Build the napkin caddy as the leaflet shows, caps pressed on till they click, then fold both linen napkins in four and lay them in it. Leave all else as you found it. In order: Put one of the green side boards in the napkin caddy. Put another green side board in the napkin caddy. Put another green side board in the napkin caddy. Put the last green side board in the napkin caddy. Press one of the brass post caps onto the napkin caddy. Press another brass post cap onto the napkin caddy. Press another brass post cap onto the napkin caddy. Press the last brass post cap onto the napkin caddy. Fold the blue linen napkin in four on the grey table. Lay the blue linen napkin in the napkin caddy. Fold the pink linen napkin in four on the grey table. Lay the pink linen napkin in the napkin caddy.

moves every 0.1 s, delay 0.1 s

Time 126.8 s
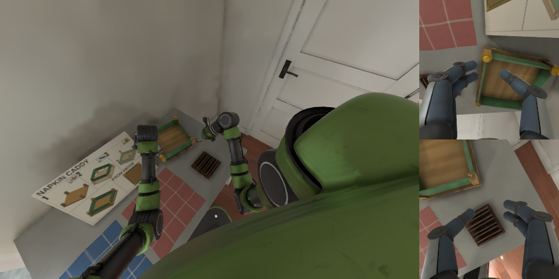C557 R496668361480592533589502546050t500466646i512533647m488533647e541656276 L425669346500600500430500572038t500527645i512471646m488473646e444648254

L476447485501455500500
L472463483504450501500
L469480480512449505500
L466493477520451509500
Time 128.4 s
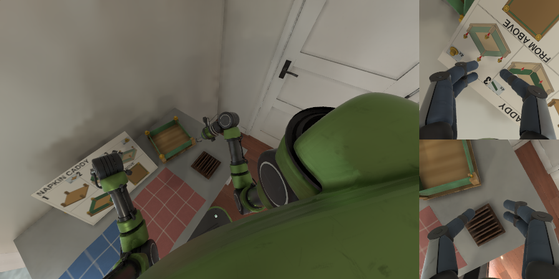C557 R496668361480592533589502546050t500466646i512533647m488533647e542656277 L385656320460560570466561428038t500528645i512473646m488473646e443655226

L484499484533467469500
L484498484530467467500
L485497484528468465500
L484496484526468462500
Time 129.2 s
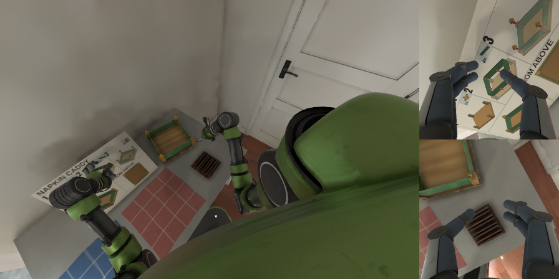C557 R496668361480592533589502546050t500466646i512533647m488533647e542656277 L373655310445550567565576496038t500528645i512473646m488473646e444656219

L476487475513470455500
L473484472511470455500
L468481468508468455500
L463478464505466456500
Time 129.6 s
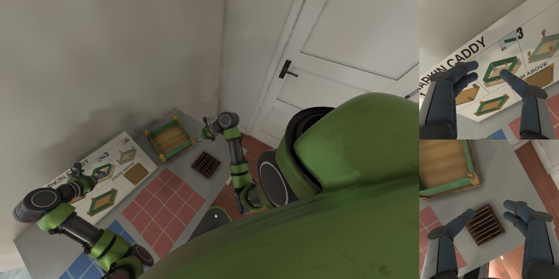C557 R496668361480592533589502546050t500466646i512533647m488533647e542656277 L365651302453567558588532534038t500528645i512473646m488473646e436655223

L455476461500463459500
L449474459495461462500
L443474461491458467500
L439475465487455471500
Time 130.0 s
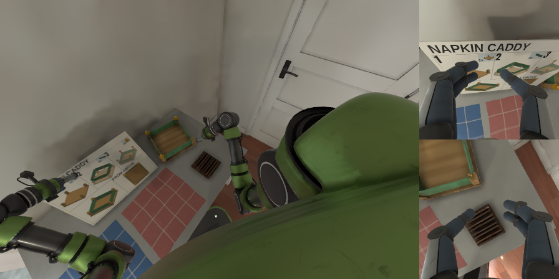C557 R496668361480592533589502546050t500466646i512533647m488533647e542656277 L351644289470585543571490570038t500528645i512473646m488473646e419651227

L436479472483454474500
L435484479481454476500
L439498485480457479500
L445516490481461482500
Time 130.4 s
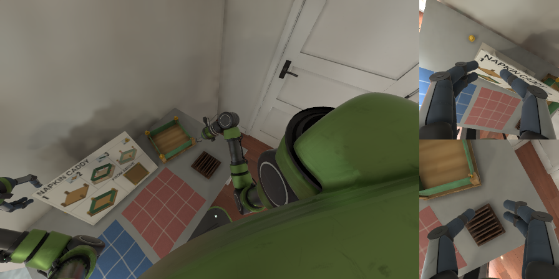C557 R496668361481592533589502546050t500466646i512533647m488533647e542656277 L330637278486598515522489597038t500528645i512473646m488473646e397640232

L456539493487466488500
L466557494493470494500
L476571495497476499500
L483577495499481501500
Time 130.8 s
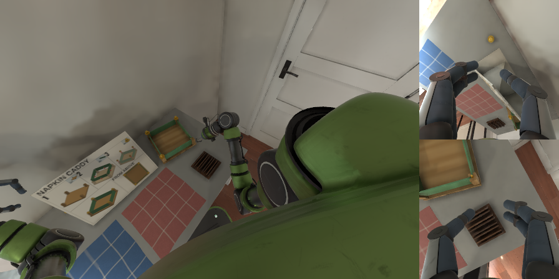C557 R496668361481592533589502546050t500466646i512533647m488533647e542656276 L313647274502600496479505598038t500528645i512473646m488473646e388632235

L490580497500487502500
L494580498500491502500
L497579499
R501500500 L499575499499497501500
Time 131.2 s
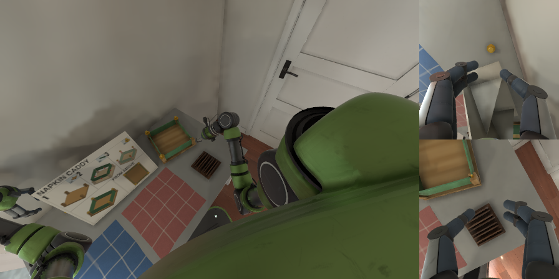C557 R496668361481592533589502546050t500466646i512533647m488533647e542656277 L308673273504600496461505592038t500528645i512473646m488473646e393636233

L501563500
L502548500
L502531500
L502519500
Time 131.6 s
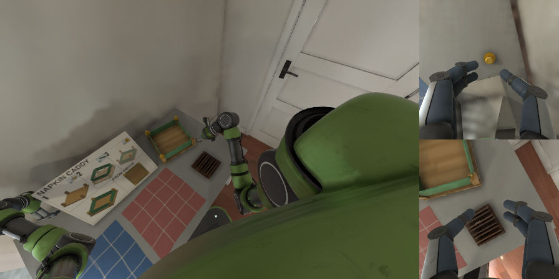C557 R496668361481592533589502546050t500466646i512533647m488533647e542656277 L307695273504600495458506591038t500528645i512473646m488473646e395637233

L502509500
L502504499500500501500
hold
hold
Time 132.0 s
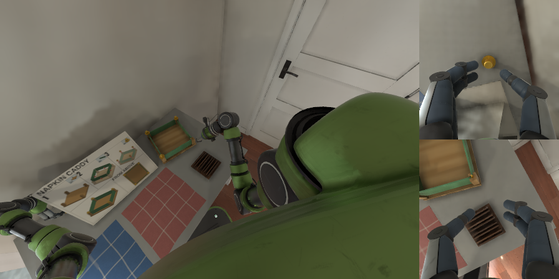C557 R496668361481592533589502546050t500466646i512533647m488533647e542656277 L307701273503600495458506591038t500528645i512473646m488473646e395638233

hold
L501498500
hold
hold
L502498501
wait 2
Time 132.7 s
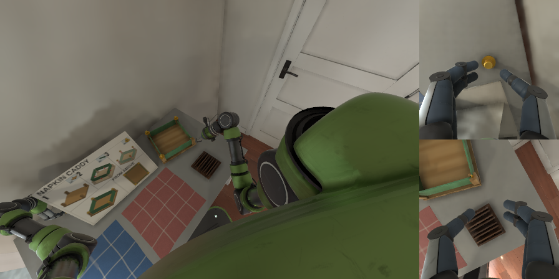C557 R496668361481592533589502546050t500466646i512533647m488533647e542656277 L307701273503600495458506591038t500528645i512473646m488473646e395638233

hold
hold
L501504499t500496500i500504500m500505500
L501510498
L501515498t500496500i500504500m500505500
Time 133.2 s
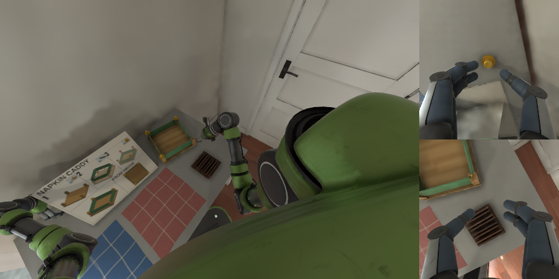C557 R496668361481592533589502546050t500466646i512533647m488533647e542656277 L307701273503600495458506591036t500527645i512474646m488474646e395638233

L501516499t500496500i500504500m500505500
L501514499t500496500i500504500m500505500
L501510500t500496500i500504500m500505500
L501506500t500496500i500504500m500505500
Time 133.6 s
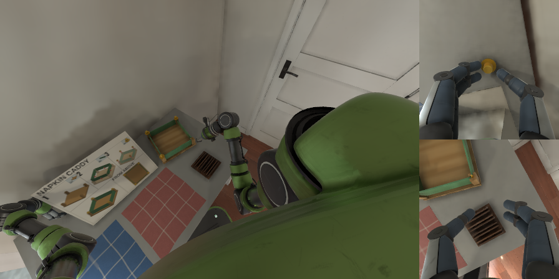C557 R496668361481592533589502546050t500466646i512533647m488533647e542656277 L307706273503600495458506591025t500522645i512479646m488480646e395637233

Lt500496500i500504500m500505500
Lt500496500i500504500m500505500
Lt500496500i500504500m500505500
Lt500496500i500504500m500505500
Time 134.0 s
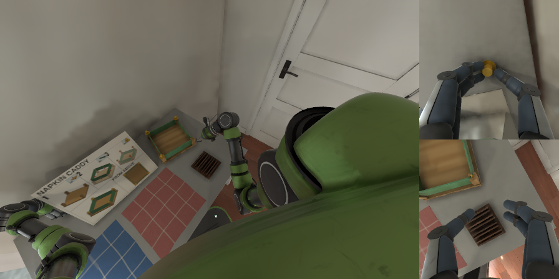C557 R496668361481592533589502546050t500466646i512533647m488533647e542656277 L307708273503600495458506591015t500517645i512483646m488486647e394637233

Lt500496500i500505500m500505500
Lt500501500i500501500m500501500
Lt500496498i500503498m500503498
Lt500491496i500507497m500506497
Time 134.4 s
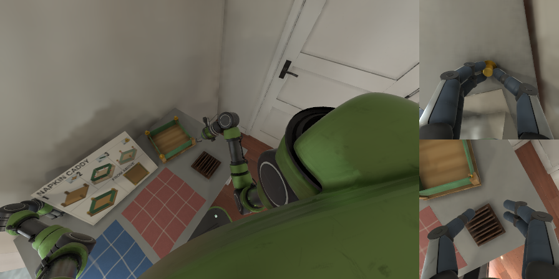C557 R496668361481592533589502546050t500466646i512533647m488533647e542656277 L307708273503600495458506591010t500515646i512486647m488489647e394637233

L501498499t500487494i500509496m500509496
L501490499t500489495m500508497
L501479499i500510497
L502457500t500490496
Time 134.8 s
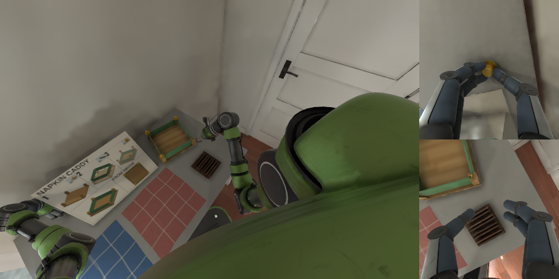C557 R496668361481592533589502546050t500466646i512533647m488533647e542656277 L307708273503600495458506591007t500512644i512486646m488491646e395637233

L502436501
L503419501500501500500i500510496
L504411501
L506409502
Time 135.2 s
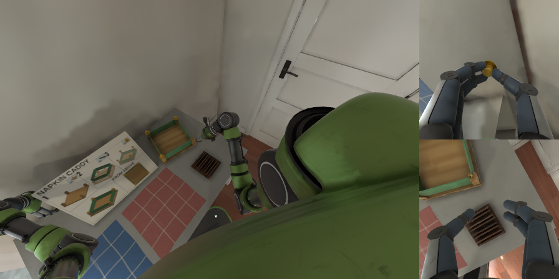C557 R496668361481592533589502546050t500466646i512533647m488533647e542656277 L307690273502600495458505591007t500512644i512486647m488491646e396638233

L508408503500501500500
L511409505500502500500
L514409508
L519414511499503499500
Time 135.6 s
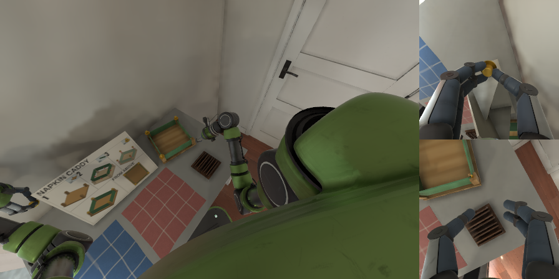C557 R496668361481592533589502546050t500466646i512533647m488533647e542656277 L310659274502600495460505591007t500512644i512486646m488491646e392635235

L526423515499505499500
L536442520499507499500
L546462526500509499500
L556486533500511499500
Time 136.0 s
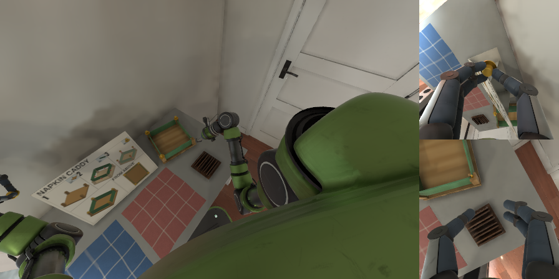C557 R496668361481592533589502546050t500466646i512533647m488533647e542656277 L317633279502600495464506593007t500512644i512486646m488491646e386629240

L564503539500513499500
L571514543500515500500
L574517545500517500500
L576516546500518500500
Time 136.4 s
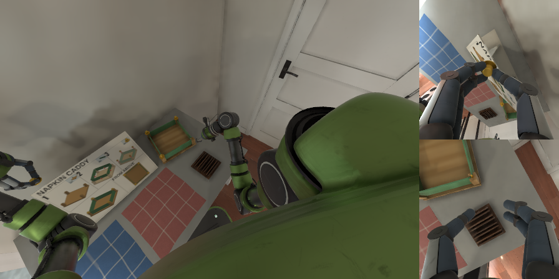C557 R496668361481592533589502546050t500466646i512533647m488533647e542656276 L337631292501600494478506597007t500512644i512486646m488491646e395634246

L576514547500519499500
L576511548500519499500
L576509548500520499500
L577508548500520499500
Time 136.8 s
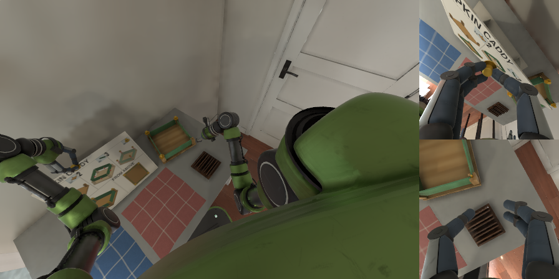C557 R496668361481592533589502546050t500466646i512533647m488533647e542656276 L362637308499600494500506600007t500512644i512486646m488491646e409640251

L577507549501520499500
L577506549501520499500
L576505548501520499500t500491497i500510496
L576504548501520500500
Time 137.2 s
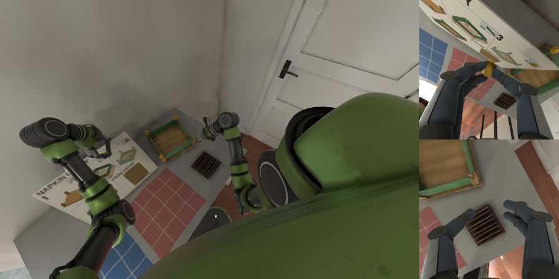C557 R496668361481592533589502546050t500466646i512533647m488533647e542656276 L388640325498600494523506597007t500512644i512486646m488491646e420641258

L576504548501520500500
L577504548500519500500
L577503547500518499500
L577502547500517499500
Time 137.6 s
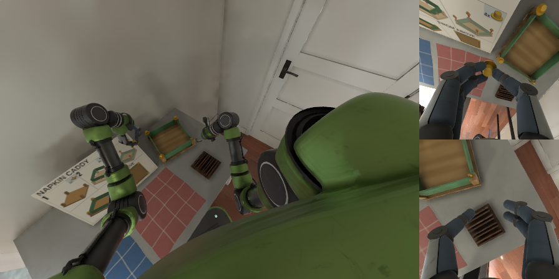C557 R496668361481592533589502546050t500466646i512533647m488533647e542656276 L414641342497600495545506589007t500513644i512487646m488491646e430639266

L577502547501517499500
L576505546501516500500
L575510545501515500500
L572521543501514499500
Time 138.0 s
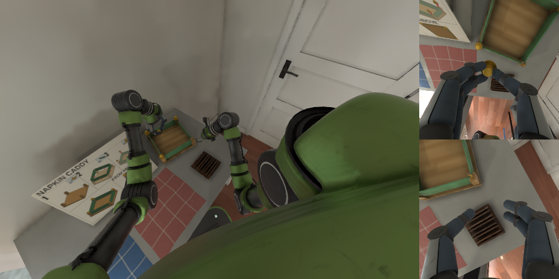C557 R496668361481592533589502546050t500466646i512533647m488533647e542656276 L440643358496600495562507578007t500513644i512487646m488491646e440633276

L567533540501512499500
L557549534501510499500
L546562528501508500500
L531573519501505500500
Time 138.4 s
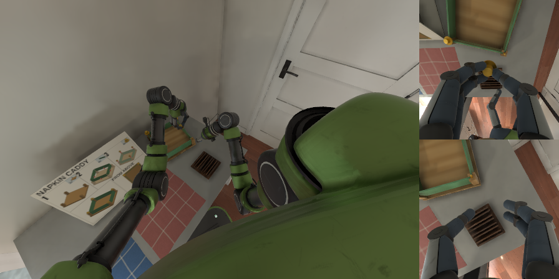C557 R496668361480592533589502546050t500466646i512533647m488533647e541656276 L463653372495600495573507568007t500513644i512487646m488491646e450627283

L519576512502503499500
L508566505
L502551501
L499533499501500500500
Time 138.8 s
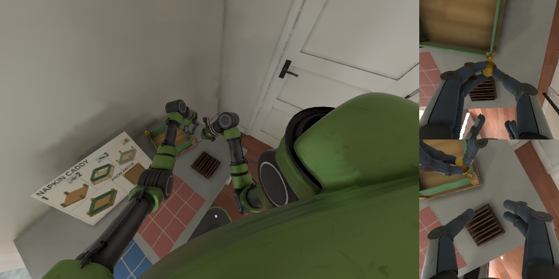C557 R495668361480592533589502546050t500466646i512533647m488533647e541656276 L473677378495600495577506564007t500513644i512487646m488491646e454626283

L498520498
L498509499
L499503499
hold
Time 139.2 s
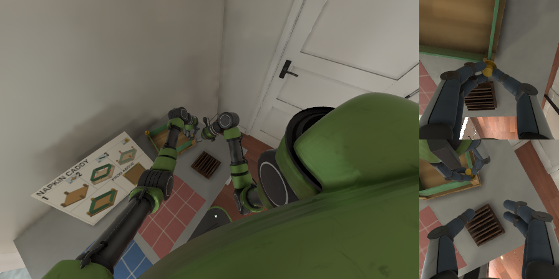C557 R496668361480592533589502546050t500466646i512533647m488533647e541656276 L473686378495600496577506564007t500513644i512487646m488491646e454627283

hold
hold
Li500511495m500506497
L499499498
L498499497
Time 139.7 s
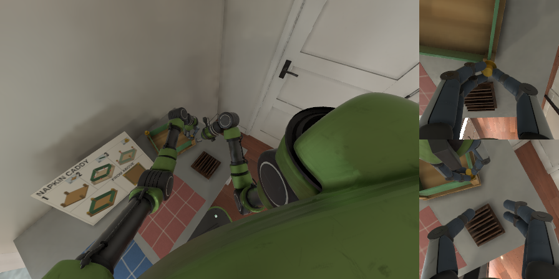C557 R496668361480592533589502546050t500466646i512533647m488533647e541656276 L473687378495600496577506564007t500513644i512487646m488491646e454627283

hold
hold
hold
L499501498
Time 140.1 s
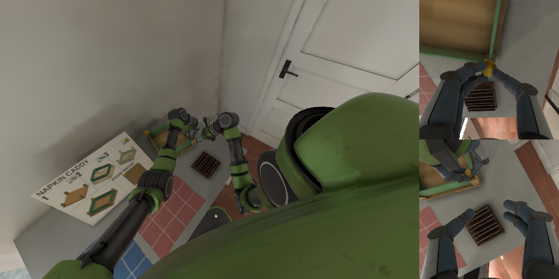C557 R496668361480592533589502546050t500466646i512533647m488533647e541656276 L472687378495600496577506564007t500513644i512487646m488491646e454627283

L499503498500500499500
L499505497
L499505498
L499505498
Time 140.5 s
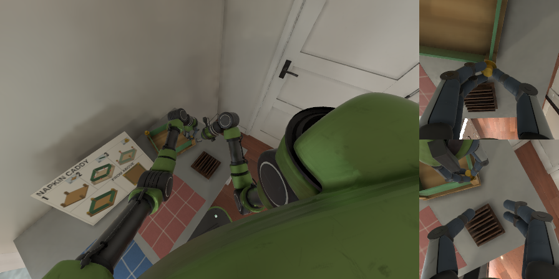C557 R495668361480592533589502546050t500466646i512533647m488533647e541656276 L472688378496600496577505564007t500513644i512487646m488491646e453627282

L499505499
L499505498
L499505498
hold
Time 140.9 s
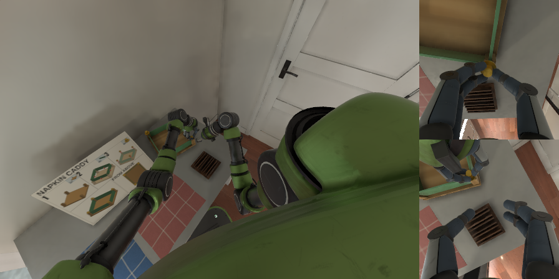C557 R495668361480592533589502546050t500466646i512533647m488533647e541656277 L472689378496600497577505564006t500512644i512487645m488491645e453627283

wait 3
L499503498
L499502497
hold
L498501497
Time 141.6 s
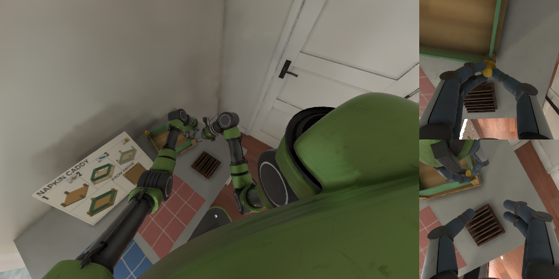C557 R495668361480592533589502546050t500466646i512533647m488533647e541656277 L472689378496600496577505564006t500512644i512487645m488491645e453627283

L498501498
L498501499
L500500499
hold
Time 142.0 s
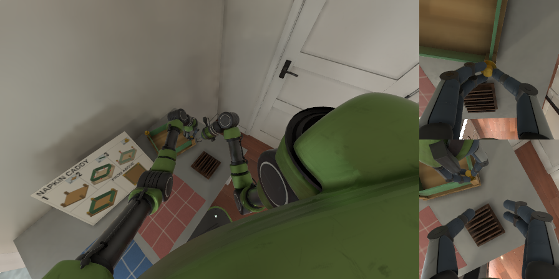C557 R495668361480592533589502546050t500466646i512533647m488533647e541656276 L472688378496600496577505564006t500513644i512487645m488491645e453627283

L500499499
L501498499
L502499498
L502501499
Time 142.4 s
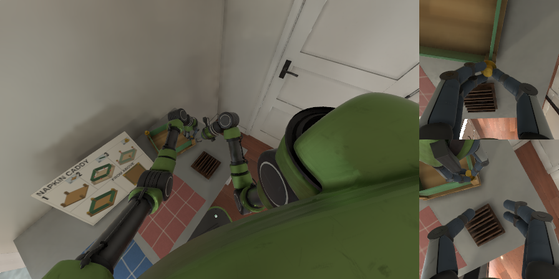C557 R496668361480592533589502546050t500466646i512533647m488533647e541656276 L472688378496600496577505564007t500513644i512487645m488491645e453627283

L501502499
L500503499
L500503498
L500503497
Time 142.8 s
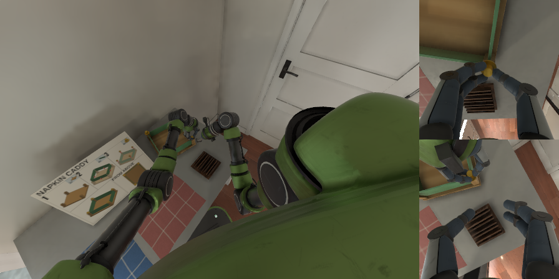C557 R496668361480592533589502546050t500466646i512533647m488533647e541656276 L473689378496600496577505564007t500513644i512487645m488491645e454627283

L500502497
L499503498
L499504498
L500505498t500490496i500510496m500505499
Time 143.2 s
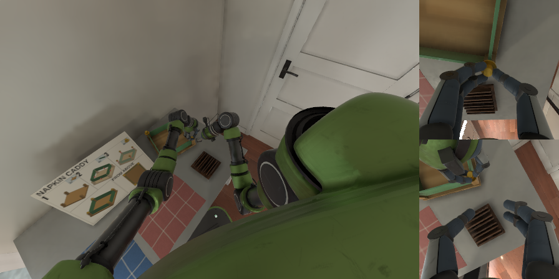C557 R496668361480592533589502546050t500466646i512533647m488533647e541656276 L473690378496600496577505564007t500513644i512487645m488491645e454627282

L500505498
L499506498
L499507498
L499509498
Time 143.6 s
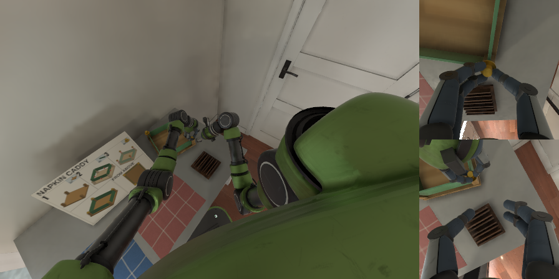C557 R496668361480592533589502546050t500466646i512533647m488533647e541656276 L473691379496600497577505564006t500512644i512486646m488491646e453627284

L499510498
L499511497
L498512497i500509497m500508496
L498513497
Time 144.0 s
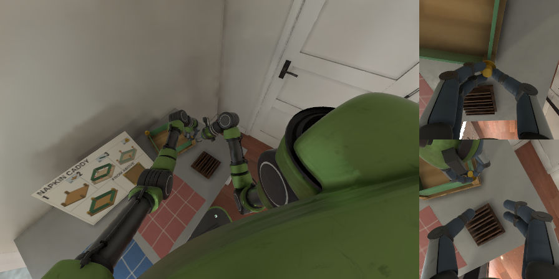C557 R495668362480592533589502546050t500466646i512533647m488533647e541656277 L473691379496600497577505564006t500512644i512486645m488491646e453626285

L498514496498500501500
L498515496
L498516496
L498517495
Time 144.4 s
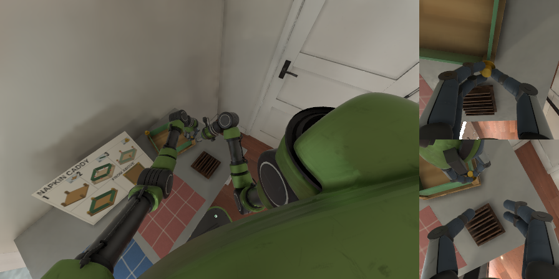C557 R495668362480592533589502546050t500466646i512533647m488533647e541656278 L472691380496600497577505564006t500511643i512485645m488490645e453625285

L498519495499500500500
L498520495
L499500501500500500500
hold
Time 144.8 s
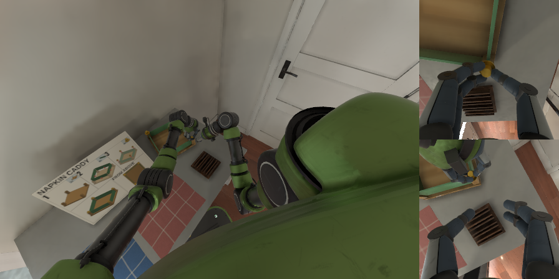C557 R495668362480592533589502546050t500466646i512533647m488533647e541656278 L473692380496600497577504564006t500511643i512485645m488490645e453626286

hold
hold
L499501500
hold
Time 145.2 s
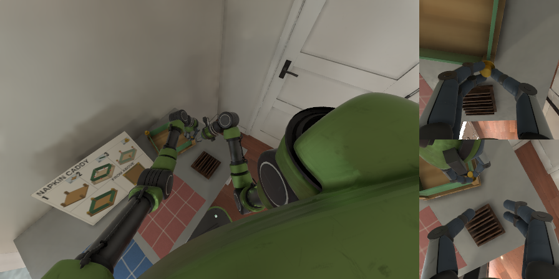C557 R495668361480592533589502546050t500466646i512533647m488533647e541656277 L473691379496600497577505564006t500510643i512485646m488489645e454626284

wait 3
L499500500t500495498i500508498m500507498
Lt500498499i500502499m500502499
L500499500t500501500i500499500m500499500
L500498500t500502500i500498500m500498500
L499492500t500503500i500497500m500497500
L499485499t500505500i500496500m500495500
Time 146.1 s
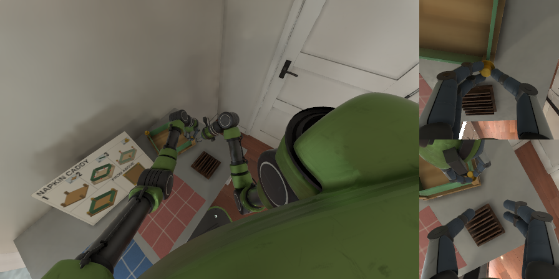C557 R495668361480592533589502546050t500466646i512533647m488533647e541656276 L473691379496600497577505564010t500512644i512482646m488487646e454626284

L498473496500501500500t500515501i500486500m500484500
L496466490500502500500t500519501i500484500m500478499
L492470477500504500500t500515501i500490500m500485500
L488481463500507500500m500494500
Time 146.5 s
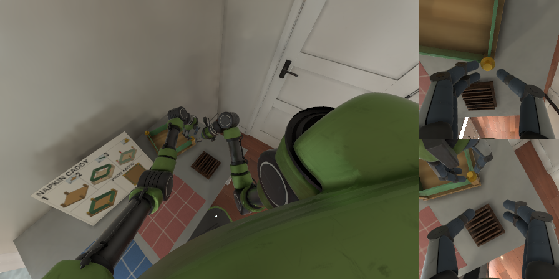C557 R496668361480592533589502546050t500466646i512533647m488533647e541656276 L473684378496600497578505563036t500525645i512471646m488473646e453627282

L484491447500513499500t500504501
L484496437501519499500
L487498430501521499500
L492499428500519499500
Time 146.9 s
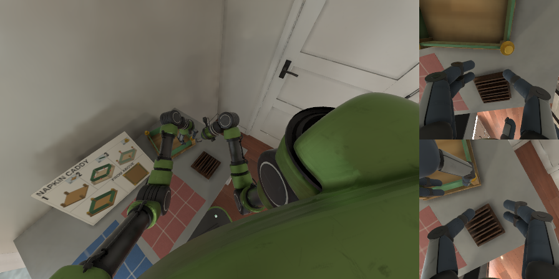C557 R495668361480592533589502546050t500466646i512533647m488533647e541656276 L468679363496600498585504553050t500534645i512467646m488467646e450638270

L496502431499514499500
L499504437
L501506449499505500500
L502505461
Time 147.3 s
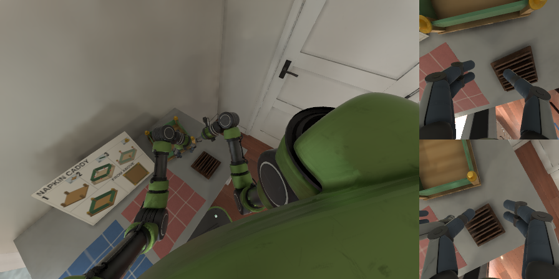C557 R496668361480592533589502546050t500466646i512533647m488533647e541656276 L466679341497600500593503536050t500534646i512467646m488467646e449649252

L502503475
L501502484
hold
hold
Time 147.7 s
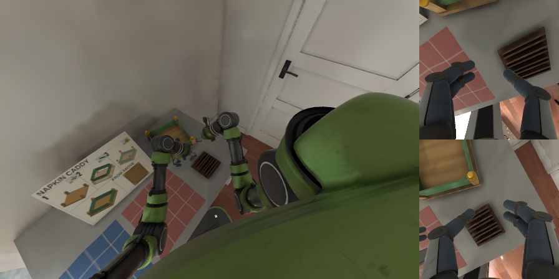C557 R495668361480592533589502546050t500466646i512533647m488533647e541656277 L467680330497600499594503534050t500534646i512467646m488467646e449652243

L500500498
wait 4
L500500499
hold
hold
B499501503
B495505511
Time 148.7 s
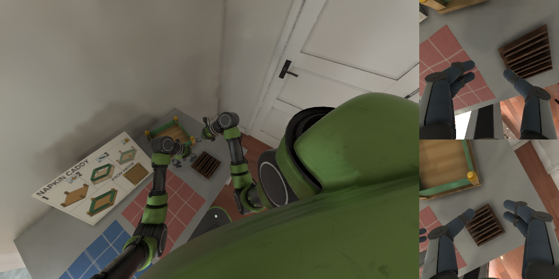C557 R495668361480592533589502546050t500466646i512533647m488533647e541656276 L467681329497600499594503534050t500534646i512467646m488467646e449652242

B490511524
B485517538
B480522549
B475527559
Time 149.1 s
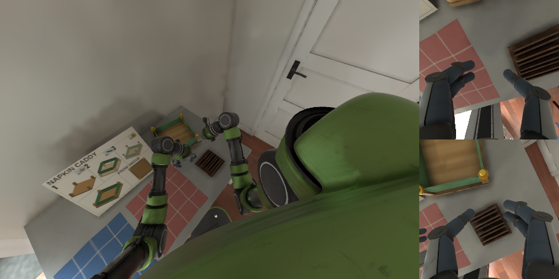C557 R495668360480592533589503546050t500466646i512533647m488533647e540656275 L466681328497600499594504534050t500534646i512467646m488467646e447652240

B472530567
B469532573
B467533577
B467533579
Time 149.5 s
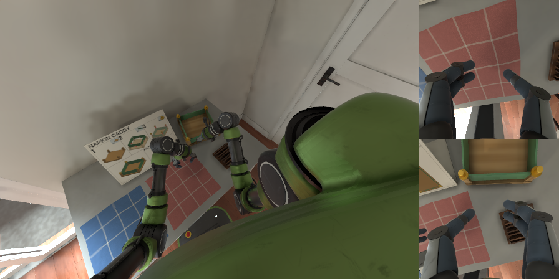C557 R496668361481592533589502546050t500466646i512533647m488533647e542656276 L467681329497600499594503534050t500534646i512467646m488467646e449652241

B467533578
B469532574
B471530569
B475526561
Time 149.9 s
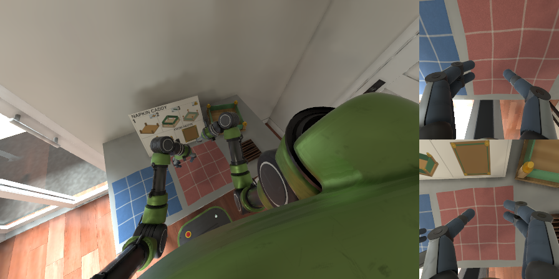C557 R496668361481592533589502546050t500466646i512533647m488533647e542656276 L467681329497600499594503534050t500534646i512467646m488467646e449652242

B478523552
B483518541
B489513529
B494507516
